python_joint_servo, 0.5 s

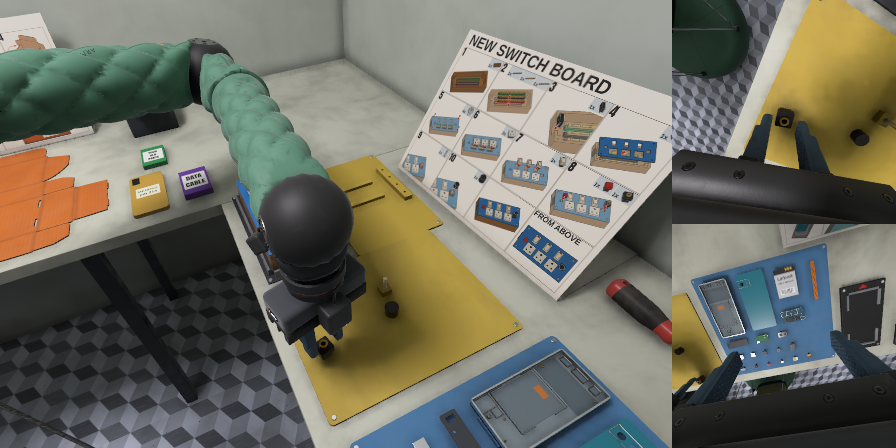R joints 93 60 -83 114 -85 98 -126, 703 -315 233, 0 0 -100, 0 -100 0, 110. L joints 75 35 -87 129 -104 93 16, 536 19 44, 0 1 -100, 97 23 0, 30. Torso joints 612. Base. Camera 459 -242 489, 28 69 -67, 90 -42 -6
right.servo_j([1.618, 1.045, -1.451, 1.983, -1.490, 1.705, -2.197])
right.gripper.move(0.110)
left.servo_j([1.304, 0.607, -1.520, 2.248, -1.813, 1.631, 0.284])
left.gripper.move(0.030)
torso.move(0.612)
base.move(0.000, 0.000, 0.000)

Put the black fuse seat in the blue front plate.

left.servo_j([1.301, 0.611, -1.522, 2.248, -1.818, 1.629, 0.281])
base.move(0.000, 0.000, 0.001)
